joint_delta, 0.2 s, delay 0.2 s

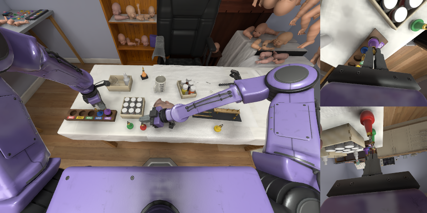R joints 107 27 50 125 -35 10 -60, 362 95 129, 8 86 -50, -100 10 0, 0. L joints 146 3 -14 113 19 -39 110, 454 338 119, 0 0 -100, -86 -51 0, 10. Torso joints 701. Base. Head 0 58. Camera 120 0 652, 53 0 -85, 0 -100 0

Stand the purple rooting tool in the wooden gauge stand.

R493504502497495495499499 L498503500499499500498490 B500500500 E500499
